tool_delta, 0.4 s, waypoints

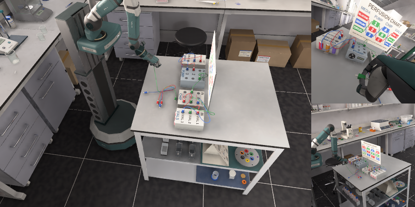R -47 1050 1252, 16 97 17, 86 -5 -51, 1, tips 16 34 106, 19 56 108, 6 45 63. Base. Camera 1173, -4 76 65, 100 5 0

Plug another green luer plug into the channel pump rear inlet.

R500500500500500500499t502516490i503484489m500500500 B500500500
